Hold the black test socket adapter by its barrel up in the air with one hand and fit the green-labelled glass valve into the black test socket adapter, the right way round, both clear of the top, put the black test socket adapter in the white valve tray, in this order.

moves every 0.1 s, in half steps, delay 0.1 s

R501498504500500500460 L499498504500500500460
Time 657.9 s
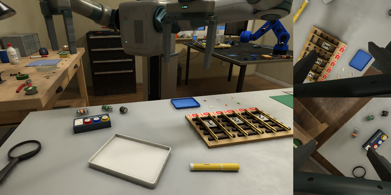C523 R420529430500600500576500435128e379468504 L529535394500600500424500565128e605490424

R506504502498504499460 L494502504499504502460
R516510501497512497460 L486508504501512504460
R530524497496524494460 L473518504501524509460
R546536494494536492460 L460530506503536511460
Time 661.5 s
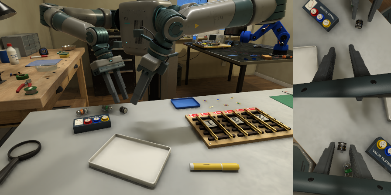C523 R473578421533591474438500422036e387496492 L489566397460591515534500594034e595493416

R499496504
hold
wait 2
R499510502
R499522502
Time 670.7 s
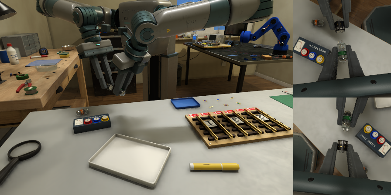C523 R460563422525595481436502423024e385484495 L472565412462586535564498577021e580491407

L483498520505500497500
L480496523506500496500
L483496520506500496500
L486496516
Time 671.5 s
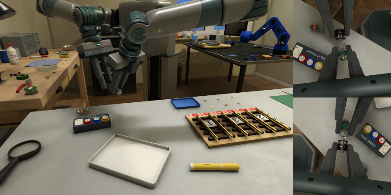C523 R460563422525595481436502423024e385484495 L468564416464585538564493576021e575491406

hold
L499496502501498498500
L499496504
R501498503 L496496505
R502498501 L493496508
R504498499498500499500 L493496508
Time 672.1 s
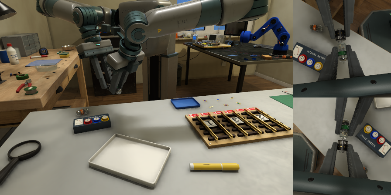C523 R460563422525595481436502423024e385484495 L468564416464585538563492577021e575490405

R505498497 L490496511501500503500
R508498496497500497500 L489496513
R509500497 L487496515
R513500494 L484494516503500505500
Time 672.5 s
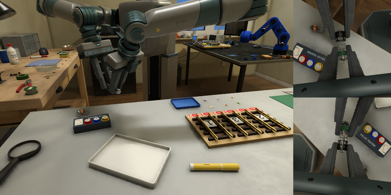C523 R460563422525595482436502423024e385484495 L468564416464585538563492577021e574490405

R513500492496500494500 L483494520
R515498492 L481494519e489496496
R517498493 L483494520
L484494518504502506500
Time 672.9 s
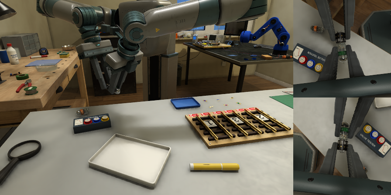C523 R460563422525595482436502423024e385484495 L467564417464585538563493578021e574490405

R515498492 L486494516
hold
R515498494 L491494514503500503500
R509498499497500497500 L494494513501500503500
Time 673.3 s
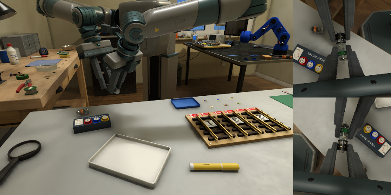C523 R460563422525595482436502423024e385484495 L467564417464585538563492577021e573489405

R506498502 L497496509
R503496503498500499500 L498496506500502500500
R501496504500502500500 L501496503
R498496506501502503500 L504498501498500499500
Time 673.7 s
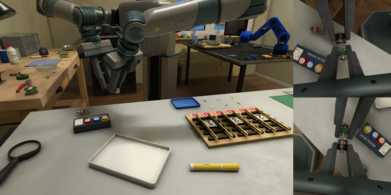C523 R460563422526595481436502423024e384484495 L467564417464585538563492577021e573489405

L504498499
R496498505
hold
hold
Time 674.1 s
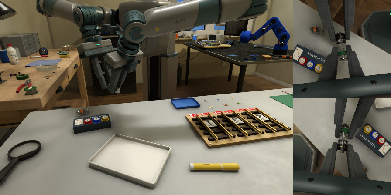C523 R460563422525595481436502424024e385484495 L467564417464585538563493577021e574490405

R496498505500500500500 L499498502
R499500504500500500521 L499498502500500500500
L499498504
hold
hold
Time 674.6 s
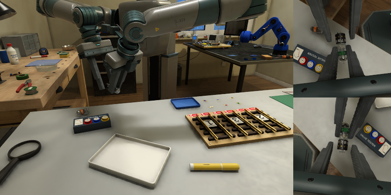C523 R460563422525595481436502424045e385484495 L467564417464585538563493577021e574490405

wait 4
R501496503
hold
hold
R491486508
R480472516
R461456534
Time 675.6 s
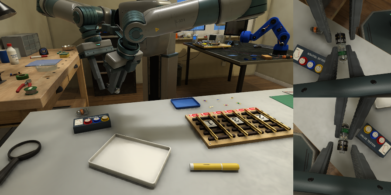C523 R460563422525595482436502424045e385484495 L467564417464585538563493577021e573490405

R446446547 L503498499
R434444560 L508500482
R428452564 L517504455498500499500
R434464560 L529508419496500499500
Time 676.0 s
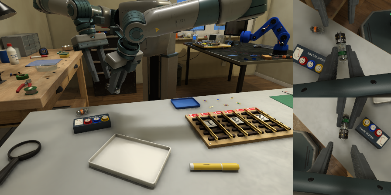C523 R453556428525595481435502424045e378479501 L467564416464585538563493577021e574490405

R446474549 L540512387494500498500e502506501
R466486533e473492529 L547516366494500500500
R483492520 L550518356492500499500
L553520355492500499500
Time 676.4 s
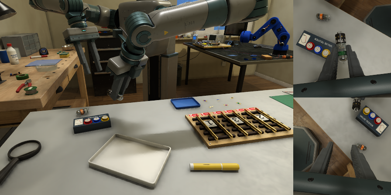C523 R444551435525595481436502424045e369477510 L472566401464586537564494577021e575491405

L553520355492500499500
L553524355492500499500
L550526356492500499500e453516482
L549532358492498499500
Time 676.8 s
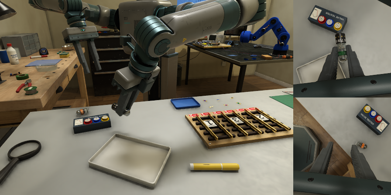C523 R443551436525595481436502424045e369476511 L480569379464587534564496577021e573494404

L547540364492498497500
L538548392492500497500
L527552425492500497500
L515542461
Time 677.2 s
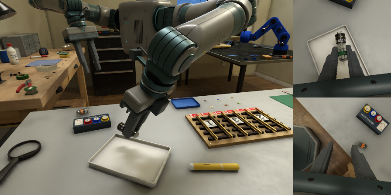C523 R443551436525595481436502424045e369476511 L487575357464588532564498577021e564497401

hold
hold
hold
hold
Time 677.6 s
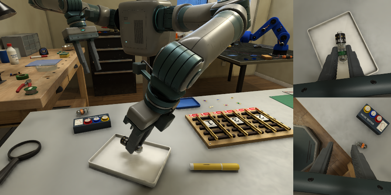C523 R443551436525595481436502424045e369476511 L489581352465589529564500577021e561500400

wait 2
L499496502
hold
L502496501
hold
L501496503
hold
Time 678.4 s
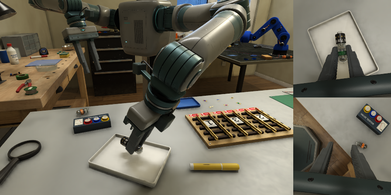C523 R443551436525595481436502424045e369476511 L490581352465589529564500577021e561500400

hold
L499508502
L499520502
L499532504e485516495
L501534504e485516495
L501528504e486514497
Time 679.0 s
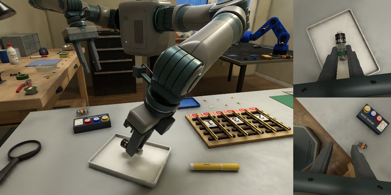C523 R443551436525595481436502424045e369476511 L489583352465589529564500577021e560502400

L499518504e488512498
L499510504e487508496
hold
hold
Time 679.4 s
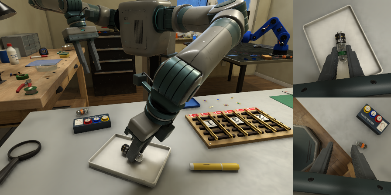C523 R443551436525595481436502424045e369476511 L489587352465589529564500577021e560503400

L499498502500500500520
R499498502
hold
hold
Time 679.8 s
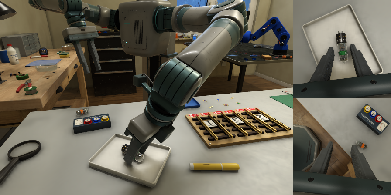C523 R443551436525595481436502424045e369476511 L489588352465589530564499577041e559503400

hold
hold
hold
L502474501
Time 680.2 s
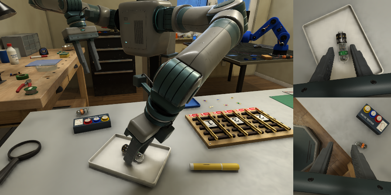C523 R443551436525595481436502424045e369476511 L489588352465589530564499577041e559503400

L504450499
L513414494
L520390490
L523390487e501456503
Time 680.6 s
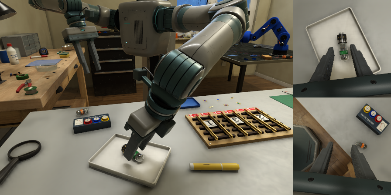C523 R443551436525595482436502424045e369476511 L490582351465589529564500577041e561501400

L522406486
L516438491
L508466496
hold
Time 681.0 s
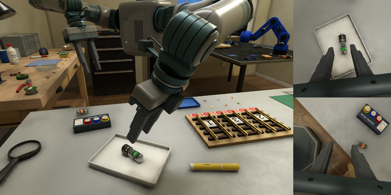C523 R443551436525595481436502424045e369476511 L493567348465589529563500577041e562495401

hold
hold
hold
hold
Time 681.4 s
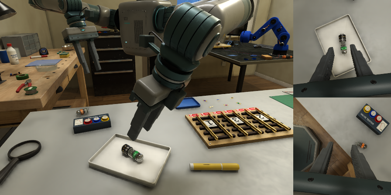C523 R443551436525595482436502424045e369476511 L494566348465589530564500577041e562494401

hold
hold
hold
hold
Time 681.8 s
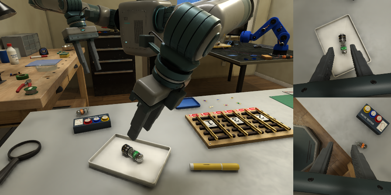C523 R443551436525595481436502424045e369476511 L494566348465589530564500577041e562494401

hold
